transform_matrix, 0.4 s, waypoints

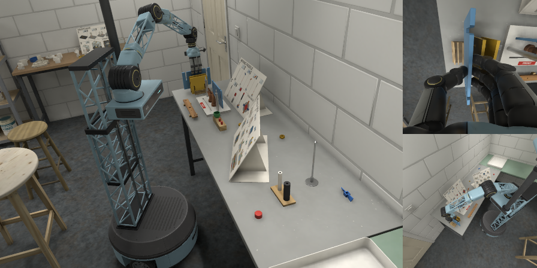R 233 799 165, 6 -12 -99, 45 -88 14, 2, tips 0 -15 176, 30 10 178, 0 11 178, -30 11 178. Base. Camera 855 -1483 1034, -23 82 -52, 97 21 -11
matrix: 0.893 0.446 0.060 0.233 0.450 -0.884 -0.123 0.799 -0.002 0.137 -0.991 0.165; gripper: 0.002; thumb: 0.000 -0.015 0.176; index: 0.030 0.010 0.178; middle: 0.000 0.011 0.178; ring: -0.030 0.011 0.178
base: 0.000 0.000 0.000

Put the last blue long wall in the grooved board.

matrix: 0.864 0.499 0.057 0.230 0.503 -0.857 -0.114 0.786 -0.008 0.127 -0.992 0.309; gripper: 0.000; thumb: 0.000 0.004 0.167; index: 0.030 0.000 0.174; middle: 0.000 0.001 0.174; ring: -0.030 0.001 0.174
